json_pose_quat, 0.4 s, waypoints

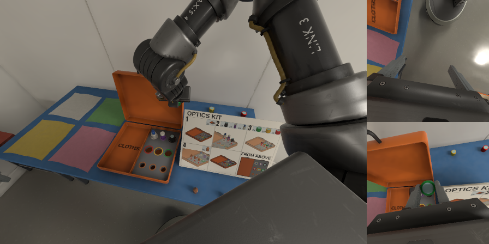R 530 -201 317, 54 -31 -78, -50 -87 -1, 34. L 360 340 345, 0 0 -100, -87 50 0, 110. Base. Head -26 49. Camera 120 -33 681, 59 -29 -75, -43 -90 0
{"right": {"position": [0.530, -0.201, 0.317], "rotation": [0.083, 0.911, -0.245, 0.320], "gripper": 0.034}, "left": {"position": [0.360, 0.340, 0.345], "rotation": [0.001, 0.500, -0.866, 0.002], "gripper": 0.110}, "base": [0.000, 0.000, 0.000], "head": [-0.450, 0.851]}

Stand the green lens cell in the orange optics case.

{"right": {"position": [0.513, -0.103, 0.205], "rotation": [0.094, 0.884, -0.397, 0.229], "gripper": 0.029}, "left": {"position": [0.361, 0.340, 0.345]}, "base": [0.000, 0.000, 0.001]}
